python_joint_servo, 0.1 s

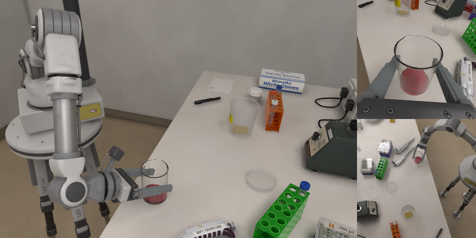R joints -9 58 -16 92 76 85 27, 505 201 987, -17 90 -41, 98 19 2, 69. Torso joints 371. Camera 1012 -19 1514, -75 41 -52, 47 88 2
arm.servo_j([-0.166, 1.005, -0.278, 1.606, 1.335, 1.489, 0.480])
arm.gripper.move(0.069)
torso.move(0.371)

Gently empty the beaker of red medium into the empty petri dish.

arm.servo_j([-0.293, 0.906, -0.306, 1.631, 1.380, 1.330, 0.537])
arm.gripper.move(0.060)
